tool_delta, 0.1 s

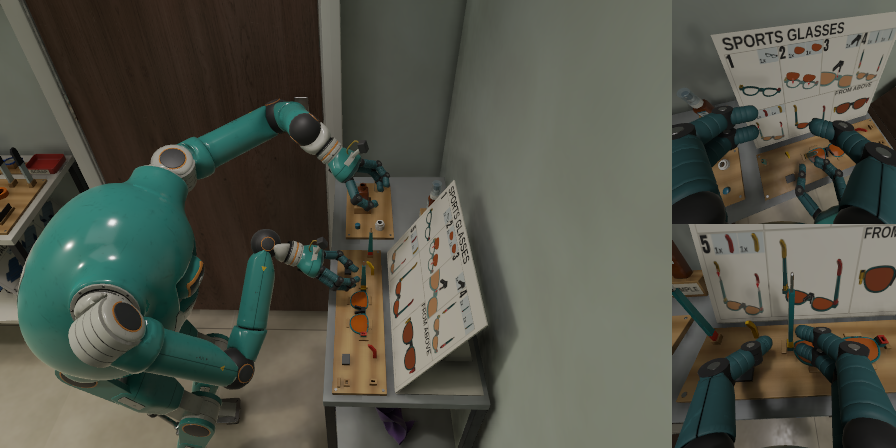R 18 948 810, 89 45 -5, -5 -2 -100, 25, tips 0 -22 146, 12 20 147, -12 21 147. L 88 742 870, 73 62 -29, -37 -1 -93, 51, tips 0 34 131, 12 -33 132, -12 -34 132. Camera 1010, -2 69 72, 100 2 0

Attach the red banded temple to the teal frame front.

R500461491499502501501t500500500i500501500m500501500 L500500500500500500499t500500500i500500500m500500500
